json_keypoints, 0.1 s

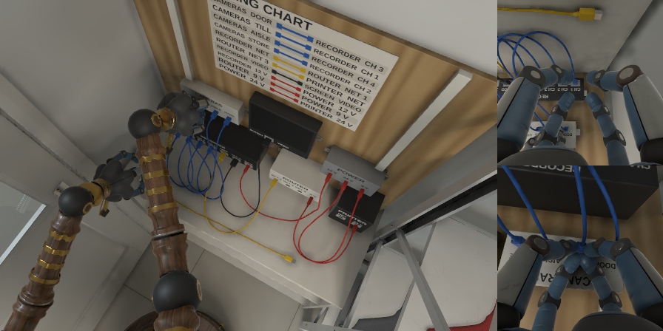R 863 259 246, 69 -2 -72, 46 78 42, 7, tips 0 -18 178, 16 5 177, 2 8 172, -6 -4 171. L 625 353 139, 69 1 -72, -51 71 -49, 33, tips 0 27 179, 27 0 179, 0 -27 179, -26 0 179. Base. Camera 409 -166 1264, 33 17 -93, 48 -88 0
{"right": {"points": [779.5, 261.8, 332.8, 856.4, 248.8, 240.6, 868.7, 269.6, 251.8], "thumb": [0.0, -18.2, 178.0], "index": [16.4, 4.5, 176.7], "middle": [1.9, 8.0, 172.5], "ring": [-6.1, -3.7, 170.6]}, "left": {"points": [542.2, 352.6, 225.6, 611.8, 372.1, 126.1, 639.1, 334.2, 152.1], "thumb": [0.0, 26.5, 178.8], "index": [26.7, 0.2, 178.6], "middle": [0.0, -26.6, 178.8], "ring": [-26.3, 0.2, 178.6]}, "base": [0.0, 0.0, 0.000]}

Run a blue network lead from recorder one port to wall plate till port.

{"right": {"points": [783.4, 261.4, 331.3, 861.8, 251.0, 240.5, 871.1, 266.6, 249.0], "thumb": [1.0, 4.7, 163.0], "index": [-12.5, -4.9, 157.1], "middle": [-0.5, -12.2, 157.9], "ring": [9.9, 0.1, 158.8]}, "left": {"points": [542.6, 352.5, 225.4, 611.9, 372.2, 125.7, 639.5, 334.0, 151.9], "index": [27.1, 0.4, 179.4], "middle": [0.0, -26.4, 178.9], "ring": [-26.5, 0.2, 178.6]}}
